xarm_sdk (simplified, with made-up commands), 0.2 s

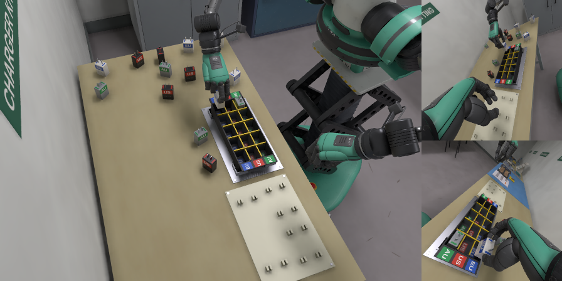R 506 -21 924, 0 -1 -100, 14 99 -1, 36, tips 15 20 125, 23 70 125, 6 71 126, -10 43 56, -22 42 51. L 402 372 1004, 3 -4 -100, -62 78 -5, 13, tips 15 -33 124, 24 -61 126, 6 -61 125, -10 -41 66, -22 -39 60. Base. Camera 857 701 1751, -24 -54 -80, -92 40 0
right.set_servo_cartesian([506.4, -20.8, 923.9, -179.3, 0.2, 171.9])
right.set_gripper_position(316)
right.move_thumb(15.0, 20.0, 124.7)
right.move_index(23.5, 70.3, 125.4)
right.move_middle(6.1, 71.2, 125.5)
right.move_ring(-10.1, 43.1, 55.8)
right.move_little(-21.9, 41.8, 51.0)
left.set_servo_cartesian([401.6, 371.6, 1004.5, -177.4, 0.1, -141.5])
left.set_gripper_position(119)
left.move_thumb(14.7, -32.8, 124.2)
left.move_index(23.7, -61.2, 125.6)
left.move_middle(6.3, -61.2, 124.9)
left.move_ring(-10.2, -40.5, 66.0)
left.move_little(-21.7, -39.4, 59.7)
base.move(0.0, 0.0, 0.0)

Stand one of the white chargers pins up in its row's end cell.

right.set_servo_cartesian([506.4, -21.4, 923.5, -179.8, 0.4, 171.9])
right.set_gripper_position(188)
right.move_thumb(16.0, 33.7, 122.4)
right.move_index(22.8, 64.2, 124.2)
right.move_middle(6.6, 64.9, 123.8)
right.move_ring(-10.2, 43.4, 55.7)
right.move_little(-21.2, 41.0, 51.8)
left.set_servo_cartesian([401.5, 371.6, 1004.4, -177.3, 0.1, -141.5])
left.set_gripper_position(121)
left.move_middle(6.3, -61.3, 124.9)
left.move_ring(-10.3, -40.6, 65.5)
left.move_little(-21.5, -39.4, 59.7)
